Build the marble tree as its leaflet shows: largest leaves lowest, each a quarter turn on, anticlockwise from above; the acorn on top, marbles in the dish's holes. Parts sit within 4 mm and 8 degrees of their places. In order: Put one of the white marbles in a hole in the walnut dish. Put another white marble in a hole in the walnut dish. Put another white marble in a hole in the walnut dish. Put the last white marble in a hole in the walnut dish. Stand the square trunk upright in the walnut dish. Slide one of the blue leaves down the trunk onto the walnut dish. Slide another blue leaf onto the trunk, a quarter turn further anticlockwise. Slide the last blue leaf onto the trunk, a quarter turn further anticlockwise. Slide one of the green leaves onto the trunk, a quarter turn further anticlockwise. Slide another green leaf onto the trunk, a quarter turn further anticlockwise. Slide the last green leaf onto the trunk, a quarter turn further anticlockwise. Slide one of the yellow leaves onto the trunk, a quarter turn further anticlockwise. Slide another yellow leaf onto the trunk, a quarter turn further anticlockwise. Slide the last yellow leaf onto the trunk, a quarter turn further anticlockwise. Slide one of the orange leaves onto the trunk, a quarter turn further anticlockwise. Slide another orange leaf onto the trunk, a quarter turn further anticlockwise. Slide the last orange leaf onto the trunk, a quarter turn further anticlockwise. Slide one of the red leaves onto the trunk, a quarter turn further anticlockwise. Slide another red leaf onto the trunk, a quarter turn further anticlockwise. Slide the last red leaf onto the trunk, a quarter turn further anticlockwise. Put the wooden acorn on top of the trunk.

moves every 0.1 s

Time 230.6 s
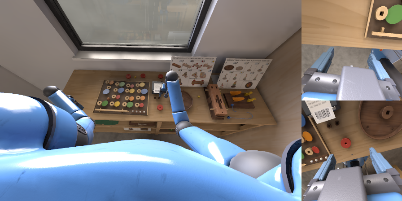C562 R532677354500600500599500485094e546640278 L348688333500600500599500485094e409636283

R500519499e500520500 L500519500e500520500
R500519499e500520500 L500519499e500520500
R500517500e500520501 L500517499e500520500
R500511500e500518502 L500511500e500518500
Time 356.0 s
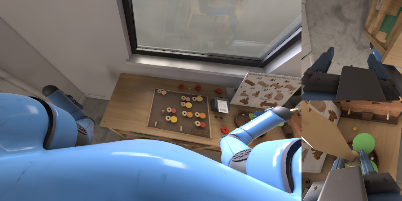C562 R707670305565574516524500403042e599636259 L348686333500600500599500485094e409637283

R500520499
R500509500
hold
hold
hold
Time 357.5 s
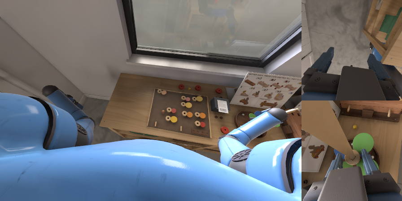C562 R705671304565574516524500403053e597638258 L348686333500600500599500485094e409637283

R483483499
R474483505
R462487514499500501500
R454495524
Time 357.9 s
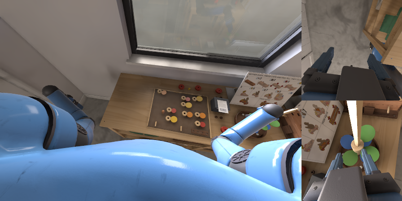C562 R692664309565575516524500403053e590641258 L348686334500600500599500485094e409637284

R449502530
R448508532
R449511533
R449513534
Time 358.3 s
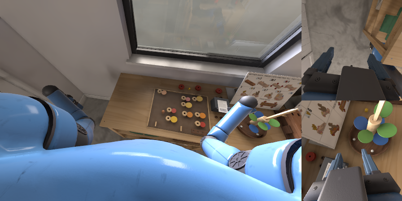C562 R669668323565575515524500403053e578646259 L348686333500600500599500485094e409637283

R450514534500499500500
R451514534
R450515534500499501500
R450516534500498501500
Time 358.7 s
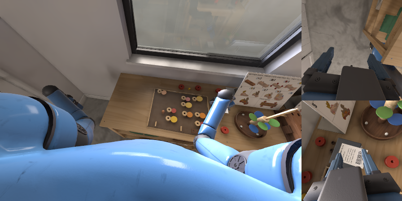C562 R647675338564575516525499403053e570647261 L348686333500600500599500485094e409637283

R450517533501498500500
R450517533501498500500
R450518533500498500500
R451520532500498500500
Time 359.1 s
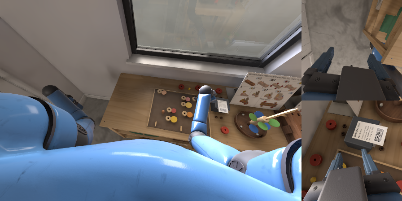C562 R625683353564574518527500404053e564646265 L348686333500600500599500485094e409637283

R451522531500498500500
R457525527500498501500
R465527522500498501500
R475525514
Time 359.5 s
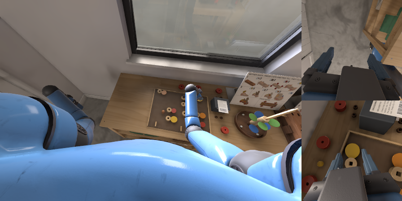C562 R607694364564574519530499405053e559644273 L348686333500600500599500485094e409637283

R486519507501499500500
R495510503
R499503501500499501500
hold
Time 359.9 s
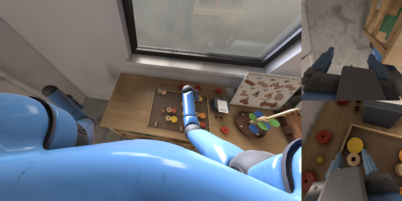C562 R605698365564574520531500405053e558643275 L348686333500600500599500485094e409637283

hold
R500501499
R500504499
R500508500
